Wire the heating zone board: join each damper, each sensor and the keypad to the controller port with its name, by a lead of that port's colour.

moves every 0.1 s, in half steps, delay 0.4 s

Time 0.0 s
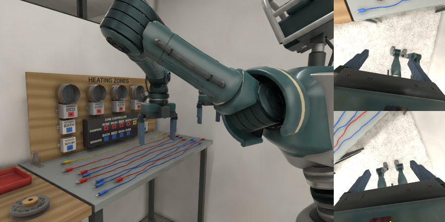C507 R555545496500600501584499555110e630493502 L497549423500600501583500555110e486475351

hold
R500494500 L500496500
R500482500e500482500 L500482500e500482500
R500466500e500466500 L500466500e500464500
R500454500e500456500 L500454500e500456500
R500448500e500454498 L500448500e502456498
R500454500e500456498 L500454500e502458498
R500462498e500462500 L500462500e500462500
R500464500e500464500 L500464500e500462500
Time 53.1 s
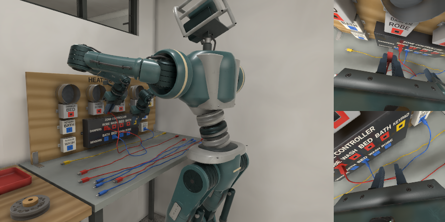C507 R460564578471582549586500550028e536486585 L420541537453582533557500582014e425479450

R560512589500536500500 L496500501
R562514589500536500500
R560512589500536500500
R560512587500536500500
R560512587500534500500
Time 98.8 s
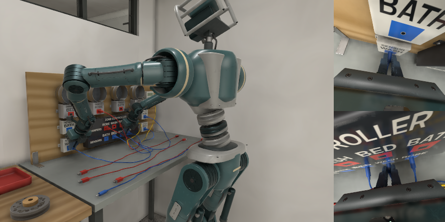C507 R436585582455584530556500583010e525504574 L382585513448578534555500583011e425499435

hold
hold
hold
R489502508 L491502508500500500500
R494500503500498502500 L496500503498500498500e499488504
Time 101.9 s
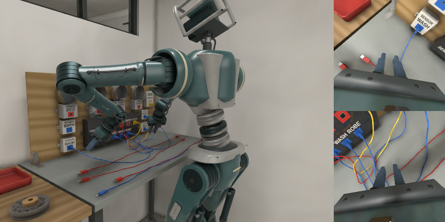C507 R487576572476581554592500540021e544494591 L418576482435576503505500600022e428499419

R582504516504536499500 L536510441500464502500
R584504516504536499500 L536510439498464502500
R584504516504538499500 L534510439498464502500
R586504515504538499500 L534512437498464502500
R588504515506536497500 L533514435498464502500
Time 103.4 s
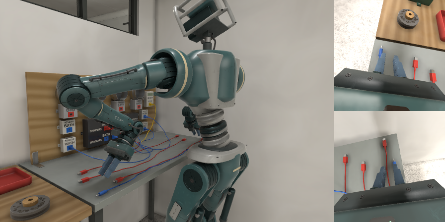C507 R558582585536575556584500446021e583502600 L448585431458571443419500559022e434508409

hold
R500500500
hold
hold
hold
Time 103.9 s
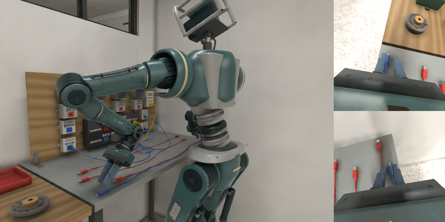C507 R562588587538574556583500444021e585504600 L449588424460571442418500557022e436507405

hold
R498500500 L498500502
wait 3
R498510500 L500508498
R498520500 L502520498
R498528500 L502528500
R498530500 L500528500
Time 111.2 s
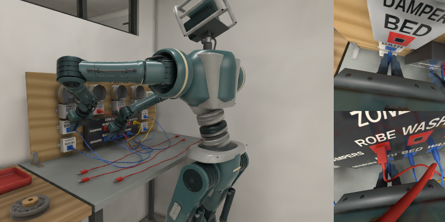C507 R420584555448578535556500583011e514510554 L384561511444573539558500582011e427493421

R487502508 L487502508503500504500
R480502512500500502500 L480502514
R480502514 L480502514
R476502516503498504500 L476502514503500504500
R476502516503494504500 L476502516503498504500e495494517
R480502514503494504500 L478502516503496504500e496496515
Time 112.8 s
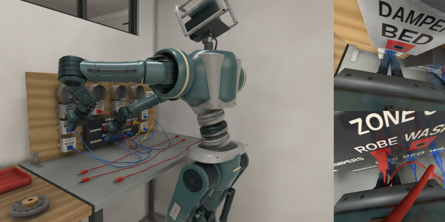C507 R418584556448577536557500582011e513512550 L382561513444573539557500582011e426493424

R496498501 L498498500
R498498500500498500500 L500496500500502498500
L500496500
R498498500
R498498500500500500500
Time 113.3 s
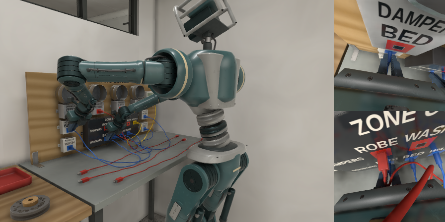C507 R418584556448578536556500583011e513511552 L382561513444573539557500582011e426492423

hold
R500498500500500500514 L502498500500500502514
hold
R500498500 L502500498
hold
R502498498 L502500498
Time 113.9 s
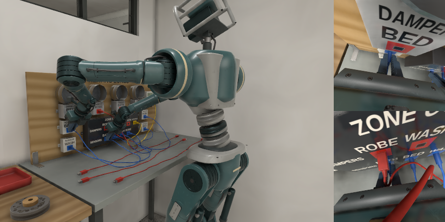C507 R418584556448578536556500583012e513511552 L382561513445574539558500582012e426492423

R515488491 L514490489
R531476480 L529480479
R555468466500502500500 L547472465
R576468456500506500500 L559472455500496500500
R587476452500514498500 L559478451500486498500
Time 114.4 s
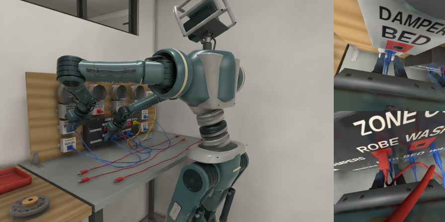C507 R418584556448578536556500583025e513510552 L383560512444573539558500582025e426492423

R589488454500524498500 L551486455499474496500
R591496454498530498500 L543492458498468498500
R594498457498532498500 L541498458498468498500
R598498467499534496500 L539498459499468496500e498496500
R602500480499536496500 L538500459499468496500e497496505
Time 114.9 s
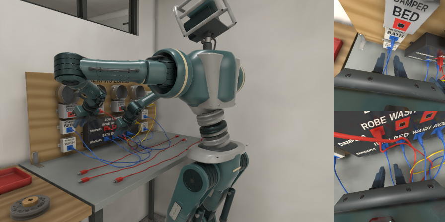C507 R437576545451578539562500578025e517500564 L397554501442574535551500586025e431491411

R600504505500536498500 L536502461498470498500e495500509
R595506532498536498500 L534506462497470496500e495502509
R587504554498538498500 L532510460499468496500
R576504566500538498500 L529512458500468498500
R570506573499538496500 L527516459500468498500
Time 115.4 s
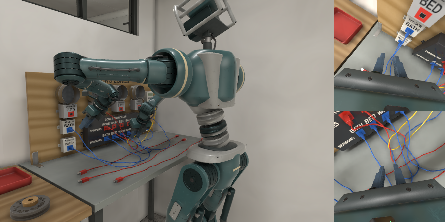C507 R463575536465579551583500556025e518499565 L408553490436575516523500597025e431491410

R568506573498536498500 L525518459499468496500
R566506574498536498500e553508548 L523522459499468496500
R566504574500536498500 L521524460499468496500
R565504572500536500500 L517526460499470496500
R567502572500536500500 L515528459502470498500
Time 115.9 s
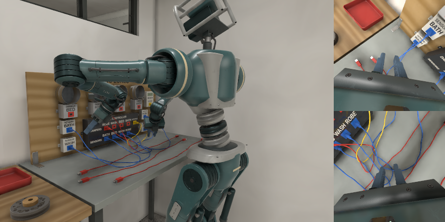C507 R485576553485580559597500524025e527501577 L416556479437577496493500600025e430492411

R568504573498536498500 L513532459502468498500
R568504573498534500500 L511534459500468498500
R568504575498534500500 L512534461500468498500
R570504575500534500500 L512536461501468496500
R570504575500534500500 L511538459502470498500
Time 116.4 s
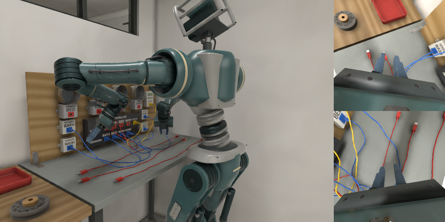C507 R506577575508581558599500486025e548501592 L421564466444579477461499592025e431496411

R570506575498532500500 L511542458502470498500
R568514575498530500500 L509546458502468498500e503506495
R563524570500526500500 L508548462502470498500e502506498
R546532553500518500500 L503548469502482498500e502508500
R528536534500508500500 L498542478502492500500
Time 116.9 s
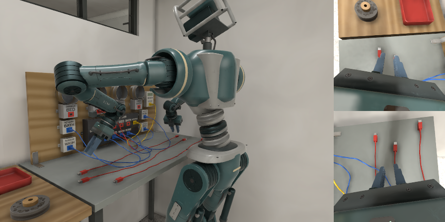C507 R523579593524582553591500458025e565499598 L424574456454581463438500578025e431498410

R513530518 L496530487
R505518507 L497518494
R500508502500500500500
L500502500
hold
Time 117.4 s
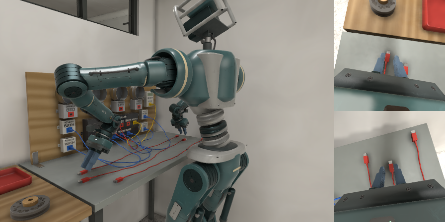C507 R537587608532582547582500443025e579501600 L425587447462582457424500565025e432501410

hold
hold
R500510500 L500510500
R500522498 L502520500
R500530498500502500500 L502528500
R502532500 L500530500
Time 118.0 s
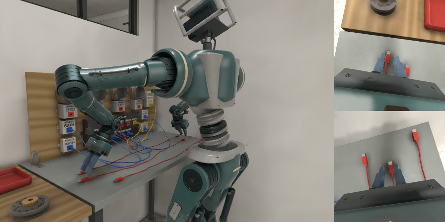C507 R537588608532582547582500443025e579501600 L424588447462582457424500565025e432501410

R502526500 L500526498
R500520500 L500520500
R498512500 L502512500
R500506500 L500506500
hold
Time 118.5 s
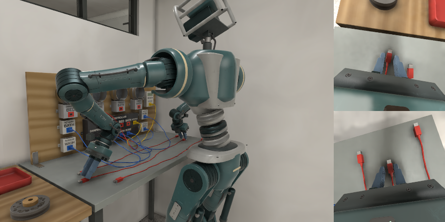C507 R537594608533582547582500442025e577505600 L425594447462582457424500565025e431503412

hold
R502502500500500500475 L500500500500498500475
hold
R498502502500500500500
hold
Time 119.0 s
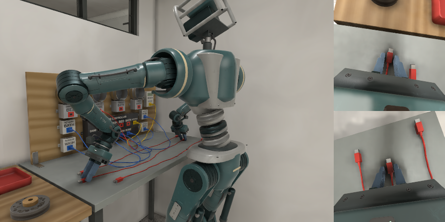C507 R537597608533582547582500443025e576506599 L425596447462582457424500565025e431505414

hold
hold
R495480497 L503480506
R491458493500496500500 L506456513500504498500
R484444493500484500500 L513438530500514498500
R477440494500472500500 L519430551500524500500
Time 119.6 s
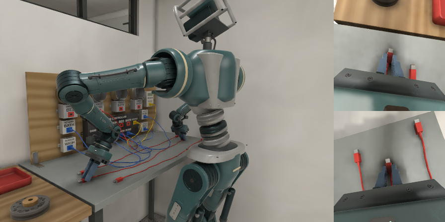C507 R537597608533582547582500442014e576506599 L425596447463582456424499565014e431505414

R467444496500466500500 L525438571498530502500
R463450498500464500500 L527452583498532500500e476496563
R462456501500464500500 L528464589500534500500
R460460501500464500500 L528472591500534500500
R457464499500462500500 L528476591500534500500
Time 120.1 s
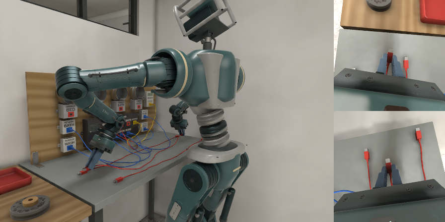C507 R533586606527582550588500453014e578500600 L428584454459582461431500572014e431501413

R457466499500462500500 L528478589500536500500
R458468501500464500500e500472500 L529478586500536500500
R458468501500464500500 L529478584500534500500
R457468499500464500500 L527478585502534500500
R457470499500464502500 L527478585502536498500
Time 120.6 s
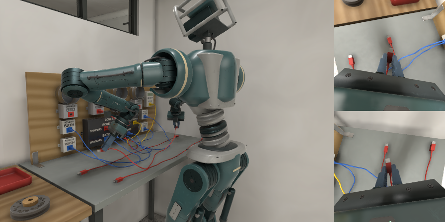C507 R522573606508582556599500486014e579493601 L435574478448582475457500590014e425502433

R457468499500464502500 L529478582500536498500
R457468499500464500500 L529478584500534500500
R457468499500464500500 L529478586502534500500
R457468499500464500500 L529476586502536500500
R457468497500464500500 L530476588500536500500
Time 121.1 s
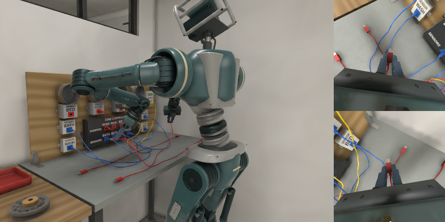C507 R511565606488582556598500521014e579486601 L444567501443582494490500600014e425500453

R455466498500464502500 L526480591500534500500
R453466498500464500500 L515486597502534500500
R451466498500464500500 L499494600502534500500
R447466499500464500500e489480496 L473508592500534500500
R443466502500466500500e483478495 L451522582500532500500
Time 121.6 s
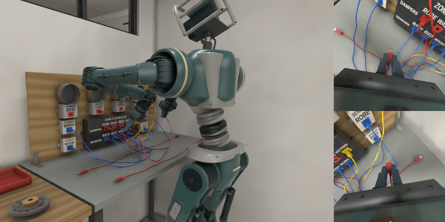C507 R499556606470582549585500553014e581482600 L452561525444582513524500597014e429496469

R432468508500474500500e460482493 L435530570502522500500
R422470516500484500500 L429532561502512500500
R426480519500492500500 L436526550
R441490520 L448518538
R458496517 L463512523
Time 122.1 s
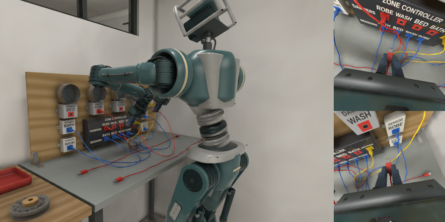C507 R483546606455582534560500580014e576476599 L447562553452582531554501584014e432495477

R473498511 L476506514
R487500506 L487502508
R494500503 L494502503
hold
hold
